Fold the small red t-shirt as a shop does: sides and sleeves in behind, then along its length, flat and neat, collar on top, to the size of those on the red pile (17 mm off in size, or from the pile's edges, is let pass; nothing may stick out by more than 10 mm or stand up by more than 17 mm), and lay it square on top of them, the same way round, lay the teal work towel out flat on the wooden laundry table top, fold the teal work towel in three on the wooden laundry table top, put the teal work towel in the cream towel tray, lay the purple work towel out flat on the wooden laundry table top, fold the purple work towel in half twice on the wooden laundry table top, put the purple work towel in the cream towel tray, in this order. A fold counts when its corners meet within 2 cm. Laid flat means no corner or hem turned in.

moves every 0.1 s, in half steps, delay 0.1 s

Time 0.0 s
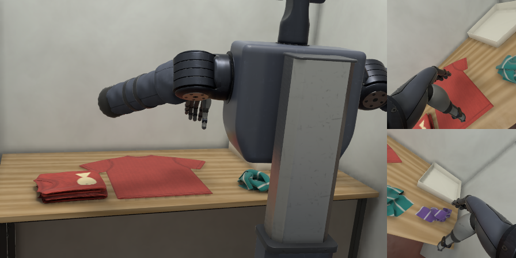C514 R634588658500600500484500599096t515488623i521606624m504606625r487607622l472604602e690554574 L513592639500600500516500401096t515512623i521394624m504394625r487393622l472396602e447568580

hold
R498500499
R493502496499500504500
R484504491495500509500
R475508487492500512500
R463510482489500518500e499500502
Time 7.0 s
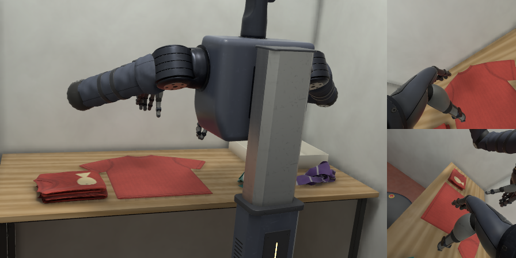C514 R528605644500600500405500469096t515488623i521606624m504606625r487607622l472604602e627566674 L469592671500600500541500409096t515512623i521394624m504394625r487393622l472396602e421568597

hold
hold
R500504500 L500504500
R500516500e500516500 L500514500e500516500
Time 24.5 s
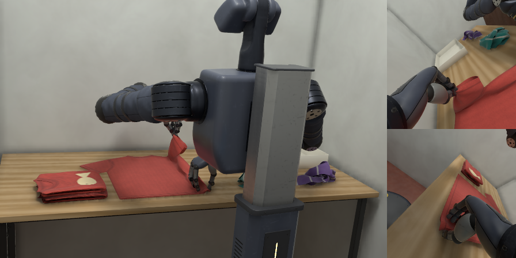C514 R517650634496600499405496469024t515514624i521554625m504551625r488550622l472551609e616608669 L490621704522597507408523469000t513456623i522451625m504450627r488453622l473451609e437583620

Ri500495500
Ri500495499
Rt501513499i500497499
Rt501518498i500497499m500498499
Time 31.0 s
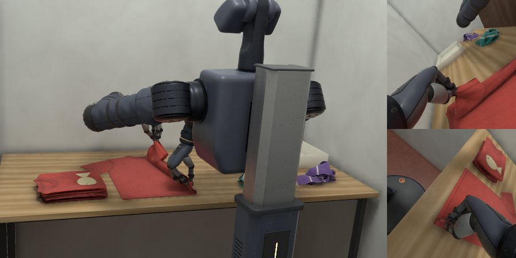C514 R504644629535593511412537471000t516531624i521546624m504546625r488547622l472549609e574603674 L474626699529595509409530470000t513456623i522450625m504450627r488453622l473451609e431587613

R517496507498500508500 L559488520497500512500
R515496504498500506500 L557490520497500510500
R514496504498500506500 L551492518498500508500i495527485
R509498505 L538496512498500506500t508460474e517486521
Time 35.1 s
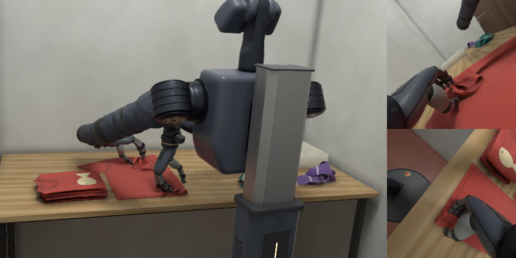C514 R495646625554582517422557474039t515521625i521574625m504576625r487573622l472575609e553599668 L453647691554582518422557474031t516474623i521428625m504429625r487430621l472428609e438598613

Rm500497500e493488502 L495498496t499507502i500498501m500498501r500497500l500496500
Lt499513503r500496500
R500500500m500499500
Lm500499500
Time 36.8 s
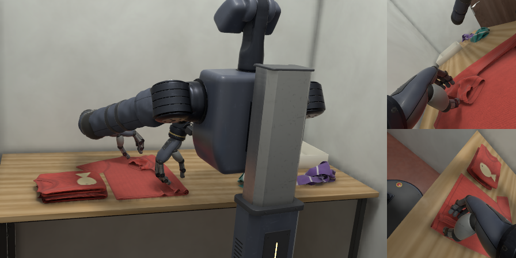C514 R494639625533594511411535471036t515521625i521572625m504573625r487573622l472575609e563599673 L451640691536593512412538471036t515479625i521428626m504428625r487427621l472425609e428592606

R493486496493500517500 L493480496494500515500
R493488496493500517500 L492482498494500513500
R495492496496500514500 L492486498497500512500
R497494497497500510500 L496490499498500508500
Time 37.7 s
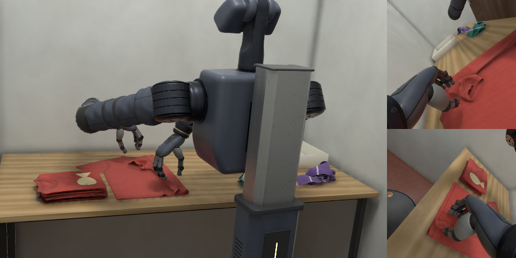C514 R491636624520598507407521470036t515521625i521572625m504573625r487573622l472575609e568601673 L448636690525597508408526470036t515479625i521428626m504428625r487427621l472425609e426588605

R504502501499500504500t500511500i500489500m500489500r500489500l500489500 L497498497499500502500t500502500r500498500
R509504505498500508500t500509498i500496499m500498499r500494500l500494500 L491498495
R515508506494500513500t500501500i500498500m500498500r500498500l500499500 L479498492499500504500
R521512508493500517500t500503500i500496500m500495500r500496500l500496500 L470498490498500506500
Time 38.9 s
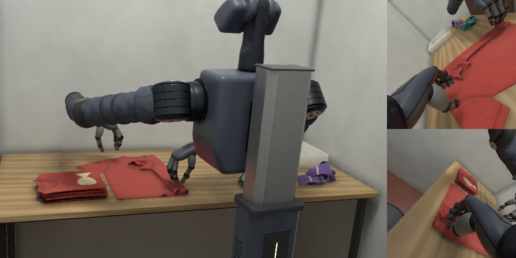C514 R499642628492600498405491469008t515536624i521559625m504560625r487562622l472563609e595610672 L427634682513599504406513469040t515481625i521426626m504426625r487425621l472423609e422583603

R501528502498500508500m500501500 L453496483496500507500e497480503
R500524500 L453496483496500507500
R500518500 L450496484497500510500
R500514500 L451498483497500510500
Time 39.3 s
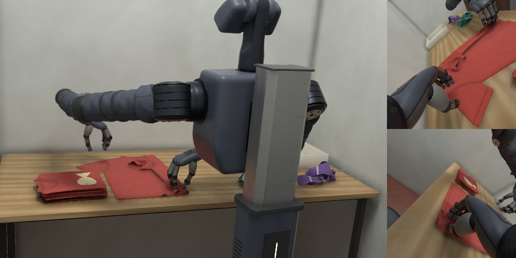C514 R499648628487599496406486469013t515533625i521561626m504561625r487562622l472563609e601613669 L414634678506600502405506468040t515481625i521426626m504426625r487425621l472423609e422579604

R500510500 L455498484498500508500
R500506500 L462498488498502508500
R500506500 L473498493
L483498495497500503500
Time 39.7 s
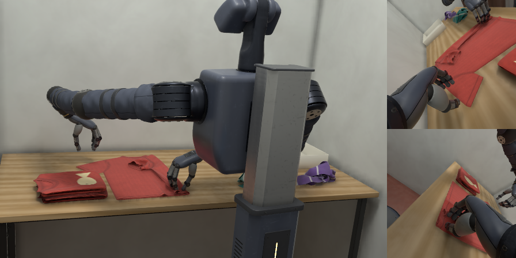C514 R499649628487599496406486469012t515533625i521561626m504561625r487562622l472563609e601613669 L406633676501600501405501469040t515481625i521426626m504426625r487425621l472423609e423577607

R500506500t500499500 L490500497
L496500499
hold
hold
R496506499t501496500i500502500m500502500r500502500l500503500
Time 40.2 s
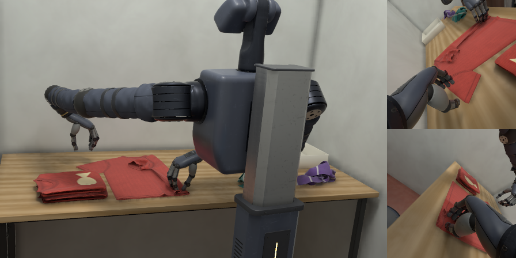C514 R499649628487599496406486469012t515533624i521561626m504561625r487562622l472563609e601613669 L405633675500600500405500469040t515481625i521426626m504426625r487425621l472423609e423576607

R494506498501500496500t501486500i500511500m500511500r500510500l500510500
R492506498502500494500t501475499i500519500m500519500r500517500l500516500
R492506498502500494500t501470498i500519499m500519500r500515500l499518500
R494506498t501471498i500512499r500513500l501512500
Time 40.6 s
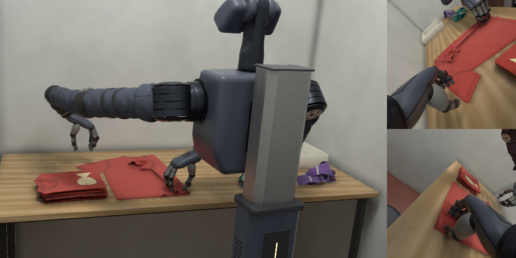C514 R497649627490599497406489469046t516517623i521578626m504578625r487577622l472579610e597613669 L405633675500600500405500469040t515481625i521426626m504426625r487425621l472423609e423576607

R496506499501500496500t500478498i500505500l501506499
R497506497499500496500l501502500
R495506496t500494500l500501500
R494504498501502498500t501500501
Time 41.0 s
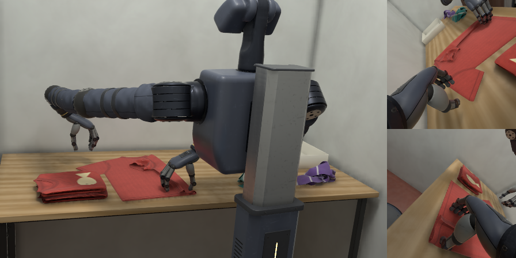C514 R497649627492600497405492469070t515498621i521583625m504583625r487584622l472586609e595613669 L405633675500600500405500469040t515481625i521426626m504426625r487425621l472423609e423576607

R496504499t501504501
R494504498501500498500t501507501
R494504498t501509501
R492504498t500508500
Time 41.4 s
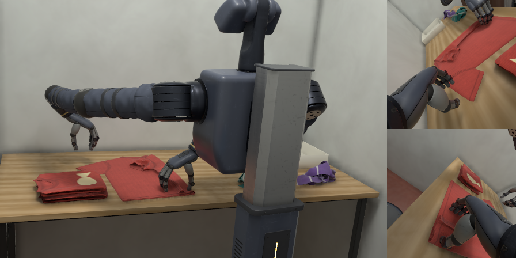C514 R495649627494600498405494469067t516501623i521583625m504583625r487584622l472586610e593613669 L405633675500600500405500469040t515481625i521426626m504426625r487425621l472423609e423576607

R492504498500500500500t500506500
R493504496t499505500
R495504496500500500500t499504500
R496504499t500504500
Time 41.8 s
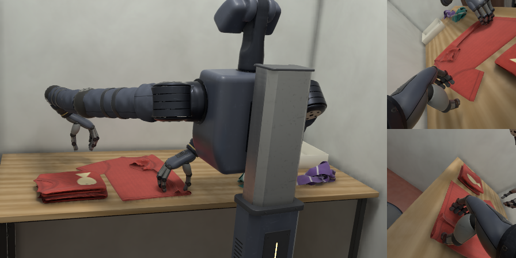C514 R494649626495600498405495469060t515508623i521583625m504583625r487584622l472586610e590613669 L405633675500600500405500469040t515481625i521426626m504426625r487425621l472423609e423576607

Rt500504500
Rt500504501
Rt500504501
hold
Rt500504501
hold
R498498499t500504500
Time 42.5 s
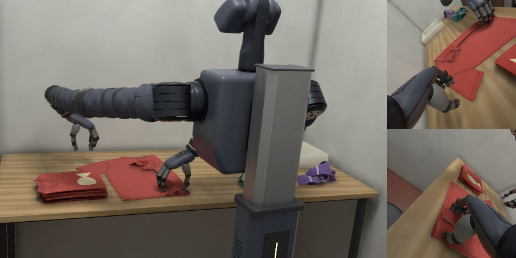C514 R494649626495600498405495469058t515510624i521583625m504583625r487584622l472586610e590613669 L405633675500600500405500469040t515481625i521426626m504426625r487425621l472423609e423576607

R500490500
R500476500
R499466502t500499500
R496462505t500497500
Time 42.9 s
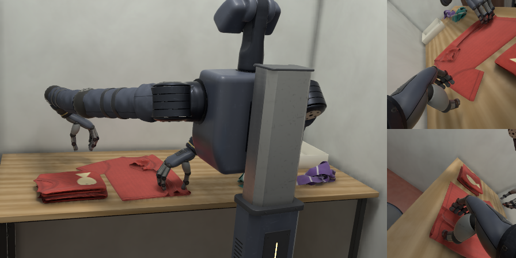C514 R494646626495600498405495469054t515514624i521583625m504583625r487584622l472586610e589612670 L405633675500600499405500469040t515481625i521426626m504426625r487425621l472423609e423576607

R492464512
R490468520
R487470525
R485472531
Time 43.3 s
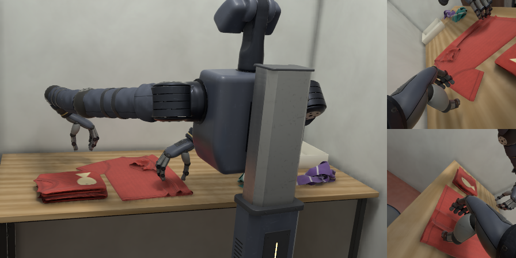C514 R492638629495600498405495469057t515511624i521583625m504583625r487584622l472586610e587608673 L405633675500600500405500469040t515481625i521426626m504426625r487425621l472423609e423576607

R482474535
R486482529
R488488522
hold
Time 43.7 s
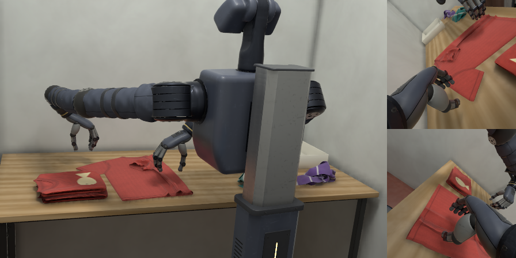C514 R489634635495600498405495469057t515511624i521583625m504583625r487584622l472586610e586604675 L405633675500600500405500469040t515481625i521426626m504426625r487425621l472423609e423576607

R499498504
hold
R500500500
R500500500t500496500i500504500m500504500r500504500l500504500
R496500507500502500500t500487500i500512500m500512500r500512500l500511497
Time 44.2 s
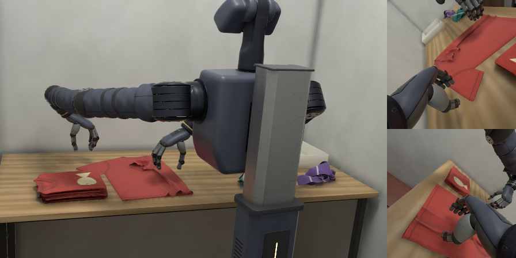C514 R488633637495600498405494469059t515510624i521584626m504584625r487585622l472587609e585604676 L405633675500600500405500469040t515481625i521426626m504426625r487425621l472423609e423576607

R489500518500504500500t500480500i500516500m500520500r500518500l500516494
R477500533500506500500t500481499i500518499m500518500r500518499l500514494
R467500547501510498500m500511500r500511499
R461502558501512498500e479484507
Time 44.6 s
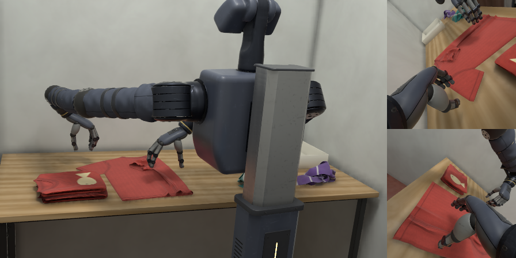C514 R485633642495600498404495472096t515489624i521603625m504604625r487604622l472602603e584603676 L405633675500600500405500469040t515481625i521426626m504426625r487425621l472423609e423576607

R460502564500512500500
R459502566500512500500
R459502566500514500500
R460502564502514501500
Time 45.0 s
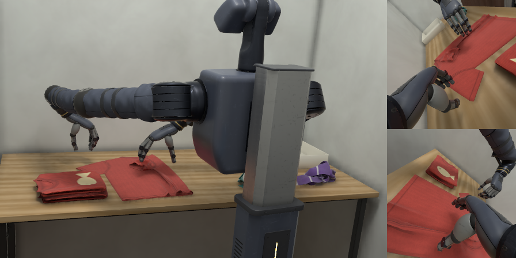C514 R476634656496600498402496481096t515487623i521606624m504606626r487607621l472604602e579600677 L405633675500600500405500469040t515481625i521426626m504426625r487425621l472423609e423576607

R462502564502514501500
R462504564502514499500
R462506564501514498500
R462510562500512500500
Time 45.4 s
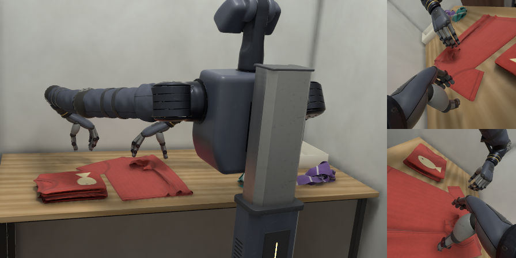C514 R466635672497600499400497493096t515487623i521606624m504606626r487607621l472604602e571597676 L405633675500600500405500469040t515481625i521426626m504426625r487425621l472423609e423576607

R465518561501512502500
R468524558501512502500
R473526553502510501500
R481522538502508501500
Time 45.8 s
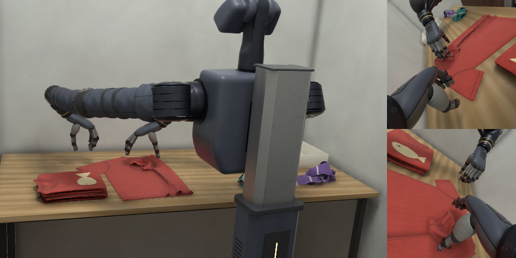C514 R460639683497600499400497500096t515487623i521606624m504606626r487607621l472604602e565597675 L405633675500600500405500469040t515481625i521426626m504426625r487425621l472423609e423576607

R488514522
R495506509
hold
hold
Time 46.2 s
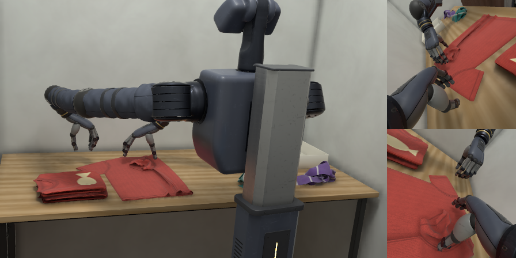C514 R458641687496600500400496503096t515487623i521606624m504606626r487607621l472604602e561597673 L405633675500600500405500469040t515481625i521426626m504426625r487425621l472423609e423576607

Ri500494502m500493500r500493500l500495503
Ri500487503m500481501r500484502l500484507
Ri501481503m500481500r499481503l496483507
Ri500480502m500483500r499481501l497485505
Ri500481500m500485499r500481499l499489502
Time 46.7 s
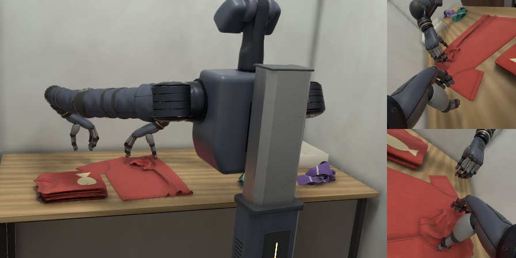C514 R458641687496600500400496503086t515487623i522589627m504587626r487589624l470588609e562597673 L405633675500600500405500469040t515481625i521426626m504426625r487425621l472423609e423576607

Ri499485499m500486500r501483498l502492501
Ri500490498m500488499l502494500
Ri500494498l502494500
Ri500497499l501495499
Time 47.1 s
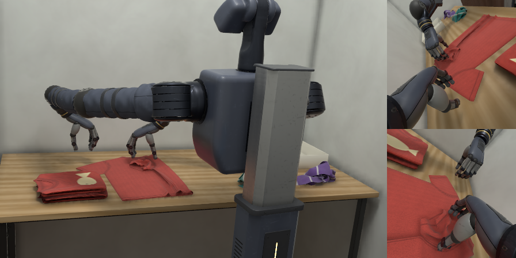C514 R458641687496600500400496503068t515487623i521571626m504571625r487570622l471578610e562597673 L405633675500600500405500469040t515481625i521426626m504426625r487425621l472423609e423576607

Rm500499500l501495499
Rl501496499
hold
R500502500
R500510500
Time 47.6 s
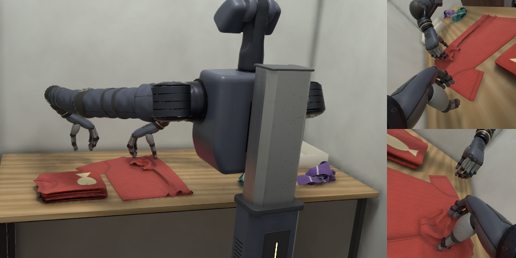C514 R458641687496600500400496503066t515487623i521569625m504569625r487569622l472571609e562597673 L405633675500600500405500469040t515481625i521426626m504426625r487425621l472423609e423576607

R500520500
R500526500
R500526500
R500522500
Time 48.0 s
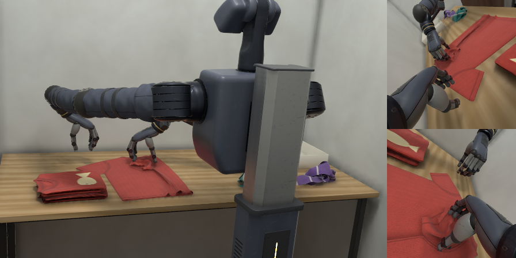C514 R458646687496600500400496503066t515487623i521569625m504569625r487569622l472571609e561599672 L405633675500600500405500469040t515481625i521426626m504426625r487425621l472423609e423576607

R500518500e500500500
R500512500
R500506500
R502504499
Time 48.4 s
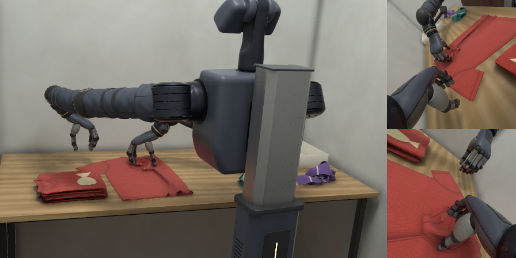C514 R458649687496600500400496503067t515487623i521569625m504569625r487569622l472571609e561599672 L405633675500600500405500469040t515481625i521426626m504426625r487425621l472423609e423576607

R502504499
hold
R500504500
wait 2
Ri500505500m500505500r500505500l500505500
Ri500516501m500514501r500515501l503506501
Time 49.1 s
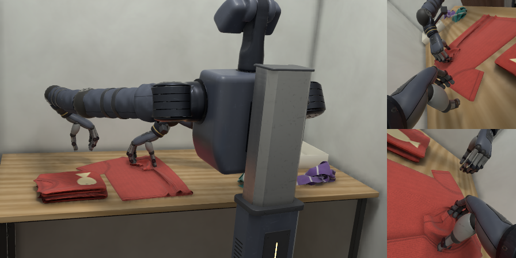C514 R458649687496600500400496503067t515487623i521569625m504569625r487569622l472571609e561599672 L405633675500600500405500469040t515481625i521426626m504426625r487425621l472423609e423576607

Ri499518501m500519503r501519501l503515498
Rm500519502r501519500l502514498
Ri500510500m500518500r500519499l500513498
Ri500507500m500516498r499514499l499507499
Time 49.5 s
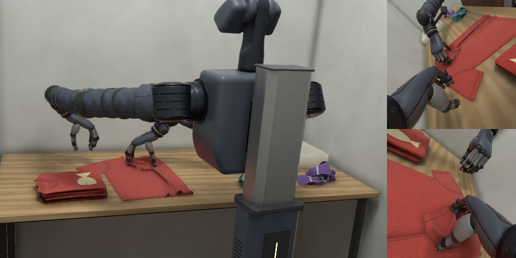C514 R458649687496600500400496503083t515487623i520585626m504586627r488589623l475585608e561599672 L405633675500600500405500469040t515481625i521426626m504426625r487425621l472423609e423576607

Ri500506500m500512498l499506498
R500502500i500505500l498507498
Ri500505500l499505499
Ri500505500l499504499
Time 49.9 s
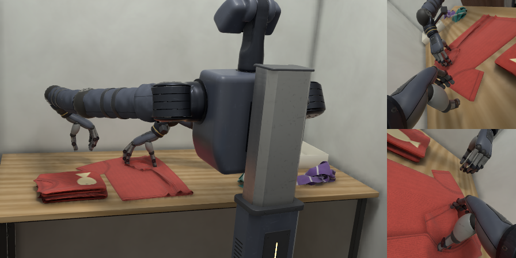C514 R458649687496600500400496503096t515487623i520594626m504602625r487602622l473597606e561599672 L405633675500600500405500469040t515481625i521426626m504426625r487425621l472423609e423576607

Ri501505499l499504498
Ri501506499
Rt500507501i500502499m500497500r500499500l500498501
R500496500t500516501i500491499m500489500r500490500l500490504
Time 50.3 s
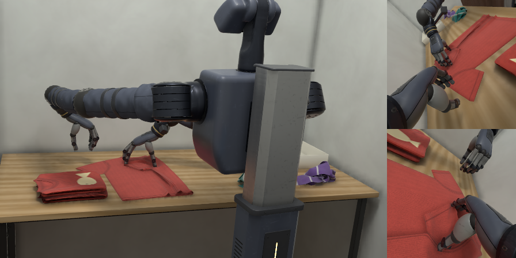C514 R458649687497600500400497503096t515488623i521601626m504602625r487602622l472600605e561599672 L405633675500600500405500469040t515481625i521426626m504426625r487425621l472423609e423576607

R500488500t500517501m500487500r500489500
R500476500t500515501i500490500m500488501r500489500l500489503
R500462500t500514500i500488500m500488500r500489500l500489500
R498458491500496500500t500514500i500487500m500488500r500489500
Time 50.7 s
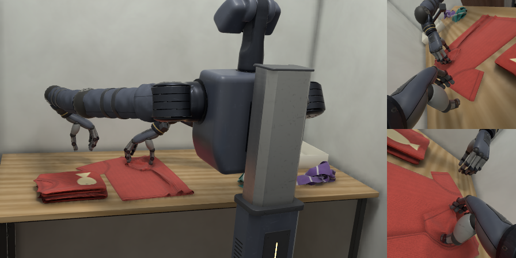C514 R458645687496600500400496503063t515508624i521586626m504586626r487588622l473583611e561598673 L405633675500600499405500469040t515481625i521426626m504426625r487425621l472423609e423576607

R498462479501492498500t500512500i500489500m500488500r500489500
R495468457501488498500t500501500i500499500m500499500r500492500l499499499
R494470436499486498500t500505500i500497500m500499500r500492500l500497500
R495474420499486498500t500503500i500495500m500496500
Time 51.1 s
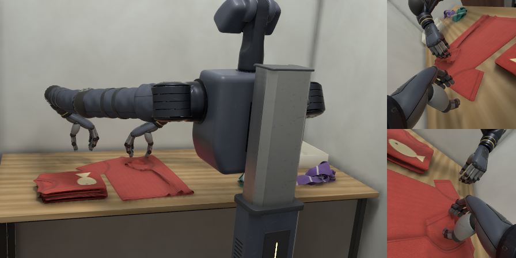C514 R457638679498600500400498495046t515517624i521578625m504578625r487576622l472577609e561595674 L405633675500600499405500469040t515481625i521426626m504426625r487425621l472423609e423576607

R494478409501488498500i500495500l500497500
R495484405501488498500t500501500i500499500m500499500
R497488406499488498500t501506499i500497499m500499499
R497492410499488498500t500501500i500499500m500499500e482500491
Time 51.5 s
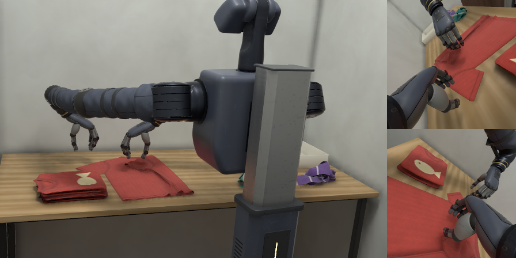C514 R456634659499600500401499486037t515521624i521573625m504574625r487573622l472575609e558596672 L405633675500600500405500469040t515481625i521426626m504426625r487425621l472423609e423576607

R498498417501488498500t500504500i500497500m500497500e482498491
R498500423500488500500t500498500i500501500m500499500e482498491
R498500423500488500500i500501500e482486497
R500502423500488500500t500498500e480468505
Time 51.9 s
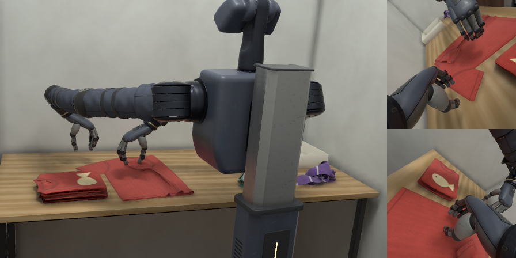C514 R455633643500600500402500478034t515523624i521571625m504572625r487573622l472575609e555596671 L405633675500600500405500469040t515481625i521426626m504426625r487425621l472423609e423576608

R500504423498488499500e476462504
R500506423498488499500e474476495
R500508423500488500500e475498485
R502512424500488500500e475510479
